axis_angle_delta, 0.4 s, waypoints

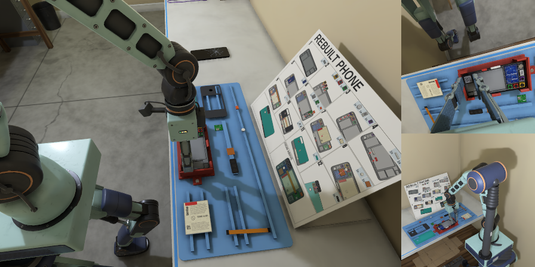R 354 82 46, 0 -11 -99, 0 99 -11, 29. Camera 369 -263 578, 4 63 -78, 99 -11 -3

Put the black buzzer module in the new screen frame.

position: 0.0 -0.1 0.4; rotation: 1.00 0.08 0.01 4.4
